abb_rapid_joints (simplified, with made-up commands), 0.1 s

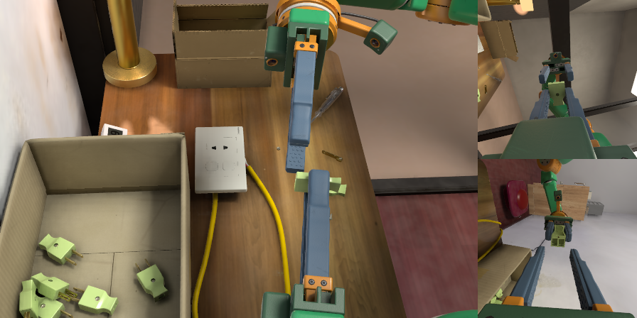R joints 13 61 -2 110 134 -68 27, 343 -108 237, 16 97 -20, 3 20 98, 40. L joints 22 7 -12 92 110 -81 20, 332 -60 228, -14 -97 19, 1 19 98, 25. Torso joints 415. Camera 423 257 642, -4 -66 -75, -100 5 1
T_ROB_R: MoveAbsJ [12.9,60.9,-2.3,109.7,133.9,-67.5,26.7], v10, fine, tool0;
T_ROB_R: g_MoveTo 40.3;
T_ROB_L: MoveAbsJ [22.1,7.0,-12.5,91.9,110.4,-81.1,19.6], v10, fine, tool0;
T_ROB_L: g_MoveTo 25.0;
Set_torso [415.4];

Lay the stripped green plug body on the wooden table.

T_ROB_R: MoveAbsJ [15.7,58.8,-6.9,112.4,130.1,-63.5,29.3], v200, fine, tool0;
T_ROB_L: g_MoveTo 0.1;
